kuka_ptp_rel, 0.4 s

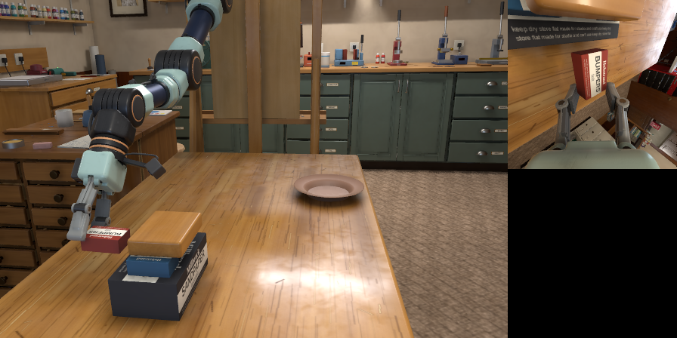R joints 3 51 38 0 -49 87, 748 -37 83, 64 -3 -77, 77 2 64, 46. Torso joints 309. Base. Camera 1315 320 378, -94 -15 -30, -15 99 -2

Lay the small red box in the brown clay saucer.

PTP_REL {A1 0.92, A2 -10.82, A3 23.04, A4 1.44, A5 -12.46, A6 -3.87}
GRIP(33.0)
